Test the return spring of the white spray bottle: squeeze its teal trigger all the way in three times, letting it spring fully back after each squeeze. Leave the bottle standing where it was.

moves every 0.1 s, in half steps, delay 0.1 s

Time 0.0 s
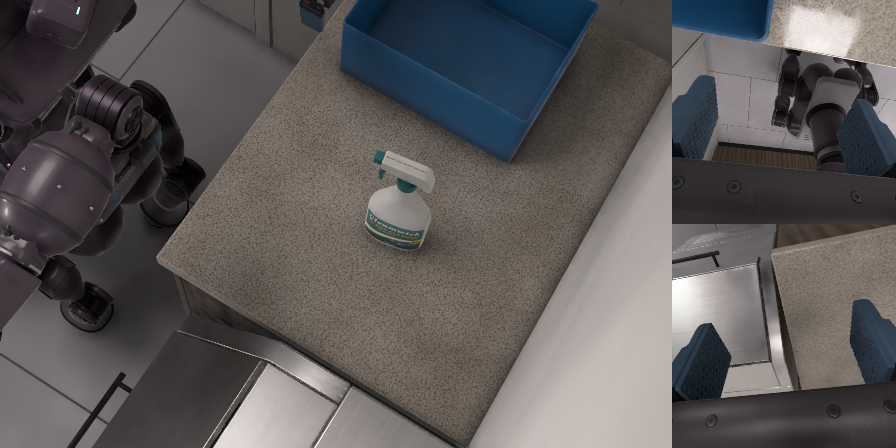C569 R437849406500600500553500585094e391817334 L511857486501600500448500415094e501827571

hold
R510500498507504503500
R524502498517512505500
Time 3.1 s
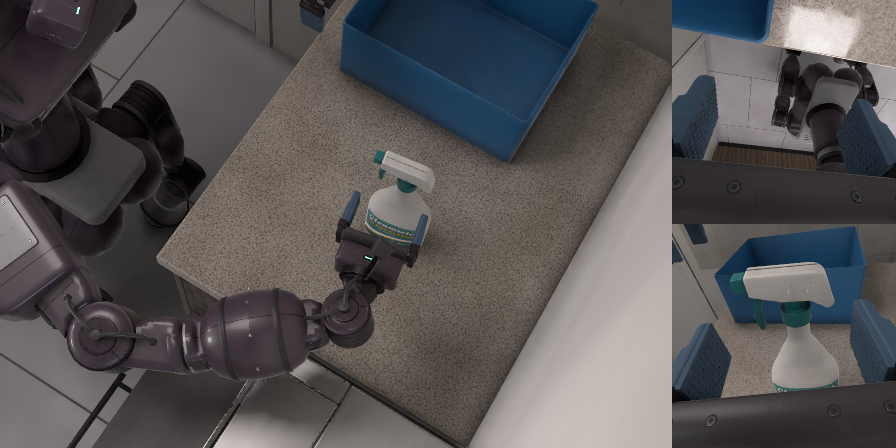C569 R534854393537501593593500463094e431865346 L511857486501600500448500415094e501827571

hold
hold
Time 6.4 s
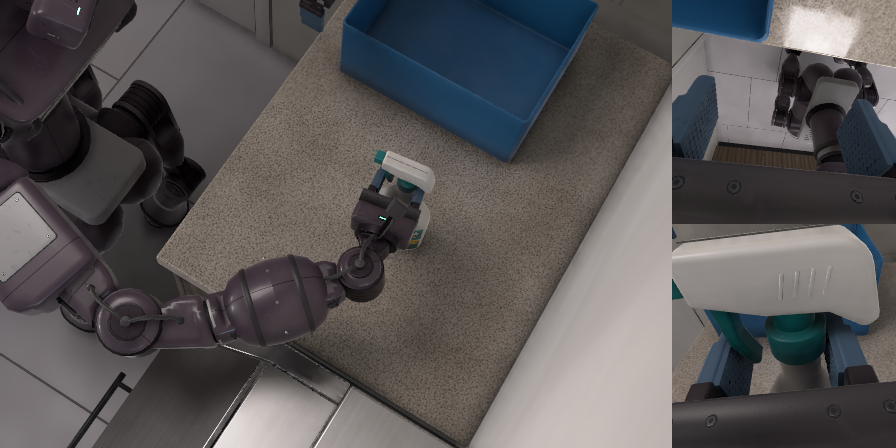C569 R541866414539500592592499461070e438872353 L511857486501600500448500415094e501827571

R500504500500500502500
hold
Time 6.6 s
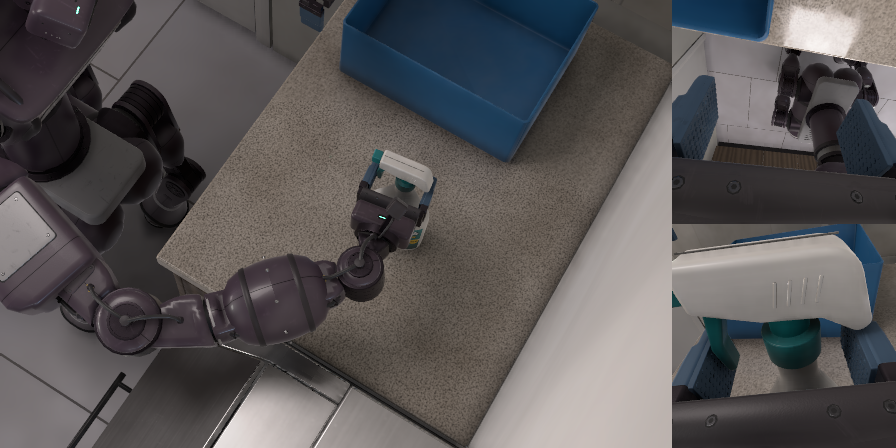C569 R541866414539500592592500461080e438872353 L511857486501600500448500415094e501827571

hold
hold
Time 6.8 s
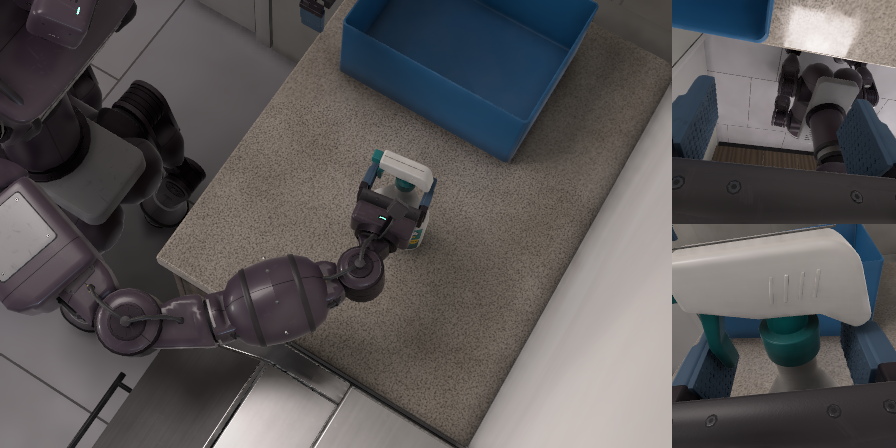C569 R541867414539500592592500461080e438872353 L511857486501600500448500415094e501827571

R500500500500500500460
hold
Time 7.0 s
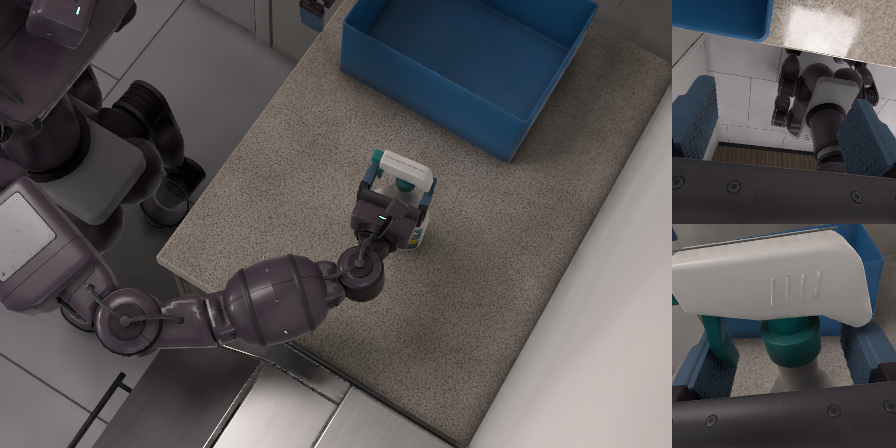C569 R541867414539500592592500461080e438872353 L511857486501600500448500415094e501827571

hold
hold
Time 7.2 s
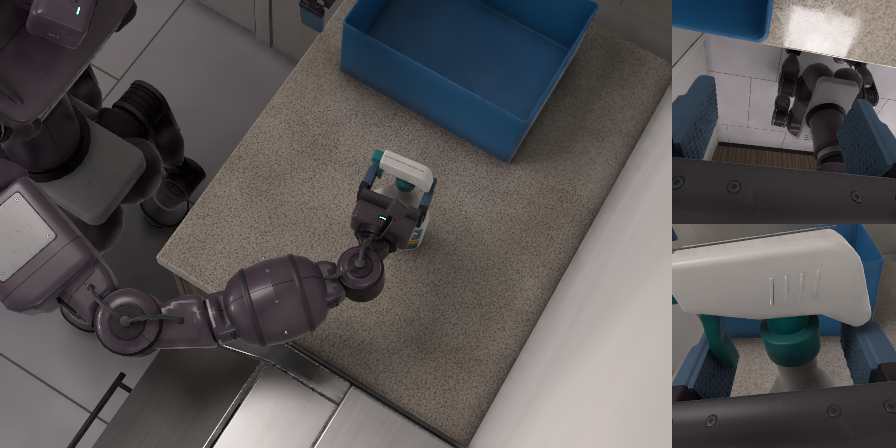C569 R541867414539500592592500461065e438872353 L511857486501600500448500415094e501827571

hold
hold
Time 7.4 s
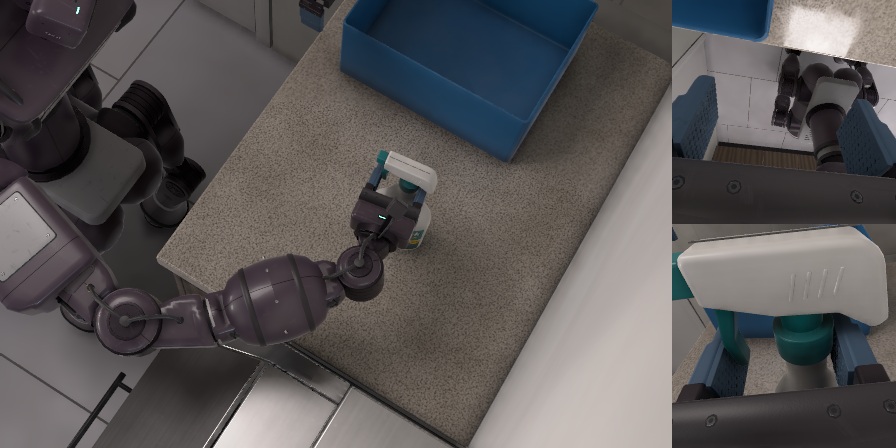C569 R541867414539500592592500461052e438872353 L511857486501600500448500415094e501827571

hold
hold
hold
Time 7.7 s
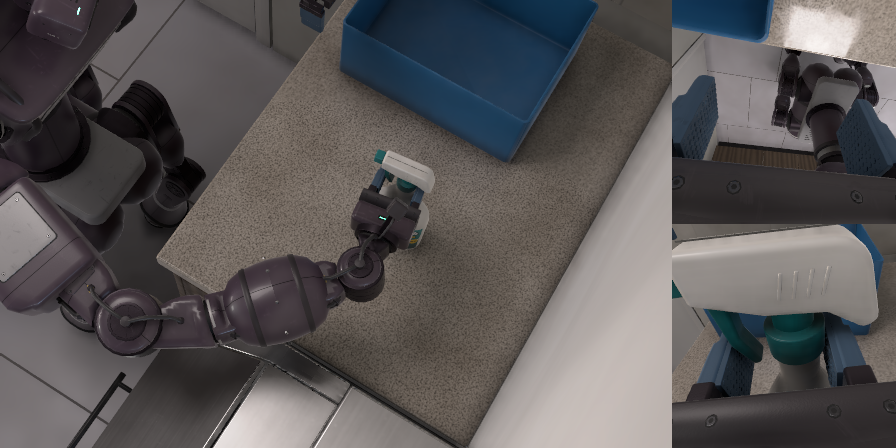C569 R541867414539500592592499461052e438872353 L511857486501600500448500415094e501827571

hold
R500498500500500502528
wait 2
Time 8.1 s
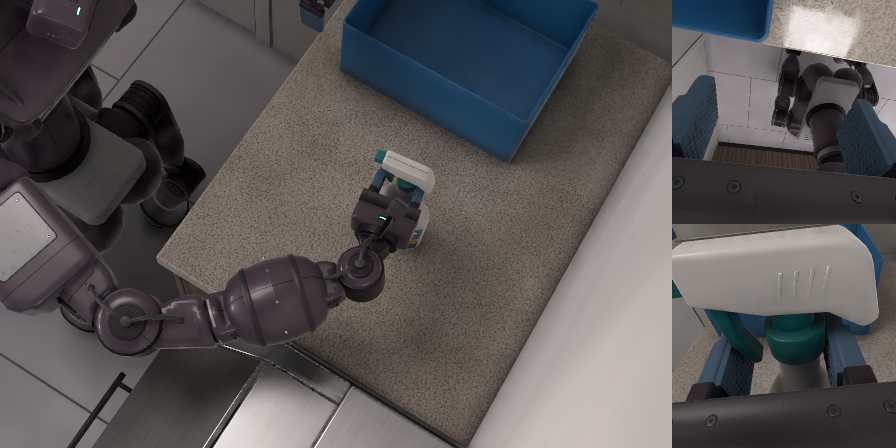C569 R541867414539500592592500461059e438872353 L511857486501600500448500415094e501827571

hold
hold
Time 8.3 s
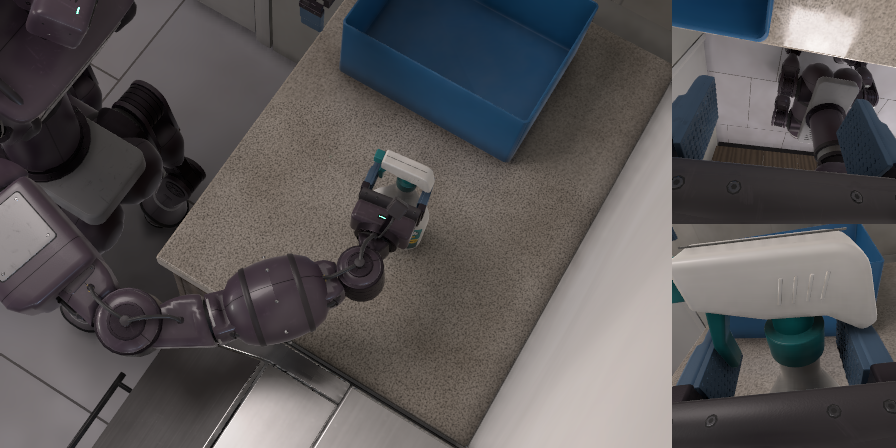C569 R541866414539500592592500461080e438872353 L511857486501600500448500415094e501827571

R502502500500500500500
hold
hold
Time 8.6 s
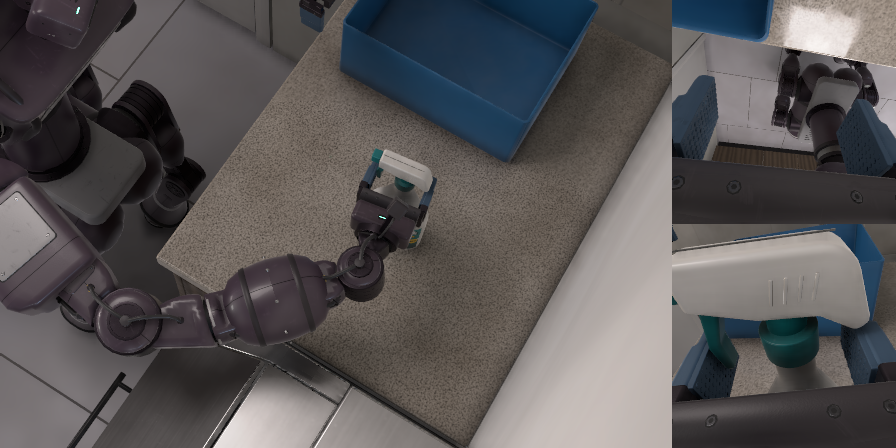C569 R541867414539500592592500461081e438872353 L511857486501600500448500415094e501827571

R500502500500500500460
hold
hold
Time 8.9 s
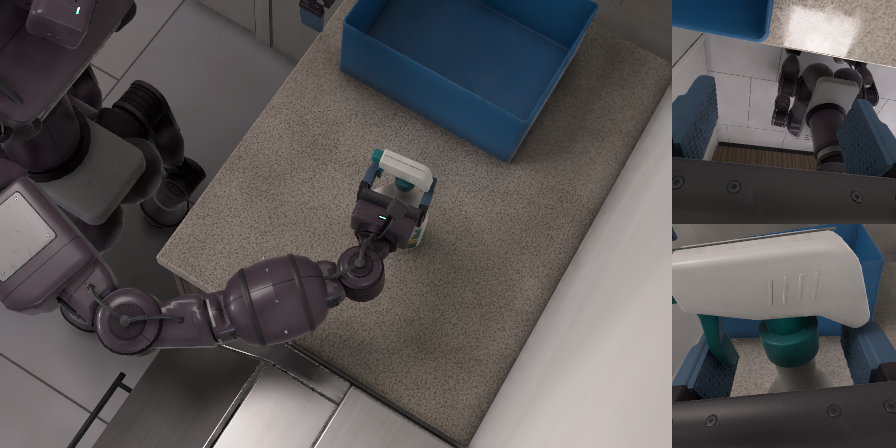C569 R541867414539500592592500461081e438872353 L511857486501600500448500415094e501827571

hold
hold
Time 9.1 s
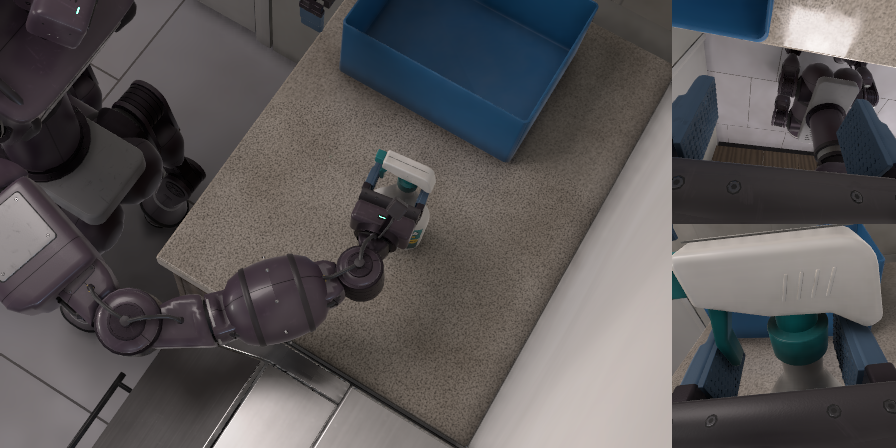C569 R541867414539500592592500461052e438872353 L511857486501600500448500415094e501827571

hold
hold
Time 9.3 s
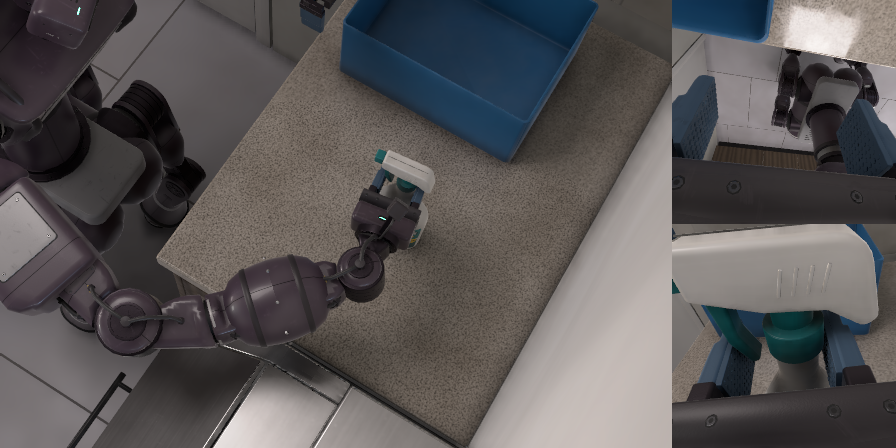C569 R541867414539500592592500461051e438872353 L511857486501600500448500415094e501827571

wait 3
R500496500
R498494500
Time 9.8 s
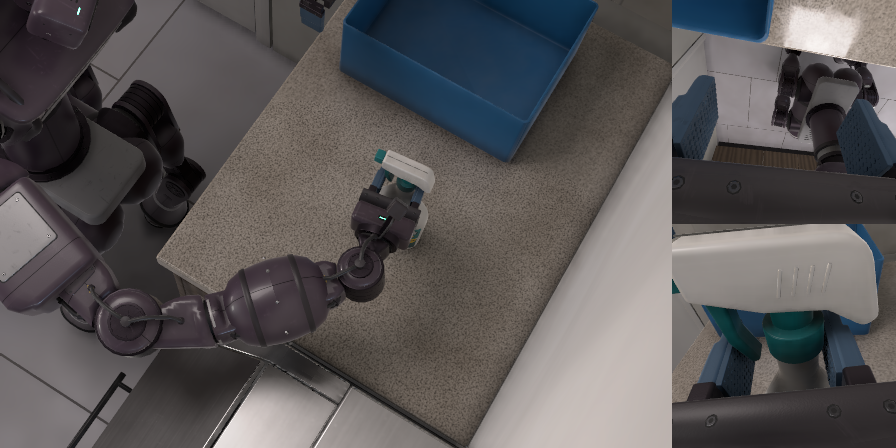C569 R541867414539500592592500461051e438872353 L511857486501600500448500415094e501827571

hold
hold
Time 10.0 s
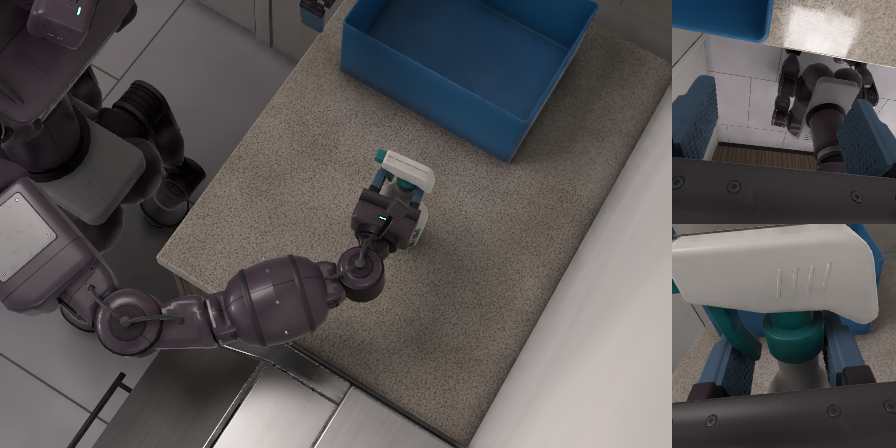C569 R541867414539500592592500461051e438872353 L511857486501600500448500415094e501827571

hold
hold
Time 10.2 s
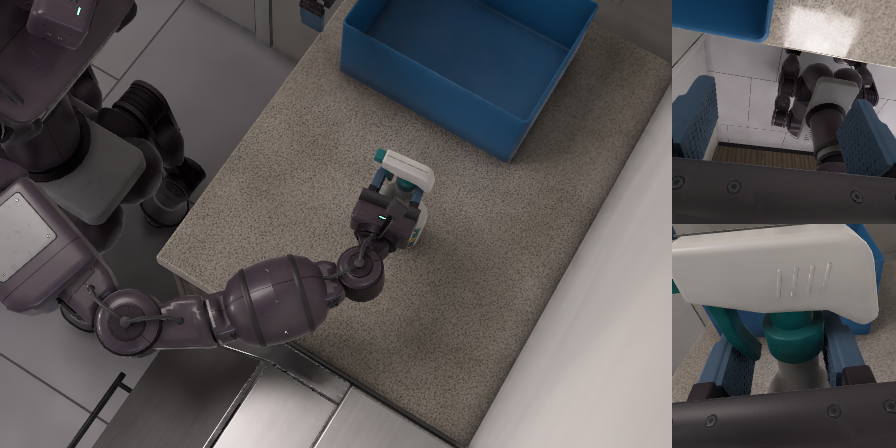C569 R541867414539500592592500461051e438872353 L511857486501600500448500415094e501827571

R500498500500500500540
R500498500500500500540
R500496500500500500540
R498496500500500500540
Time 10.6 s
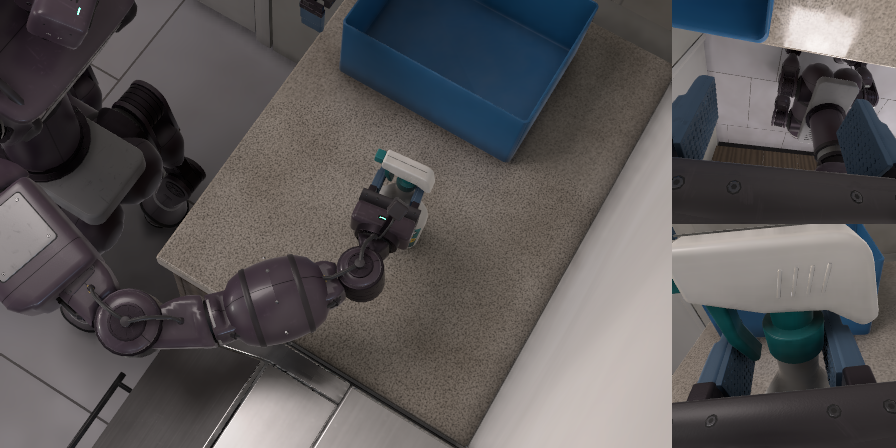C569 R541867414539500592592500461051e438872353 L511857486501600500448500415094e501827571

R498498502500500500540
R500506500500500500523
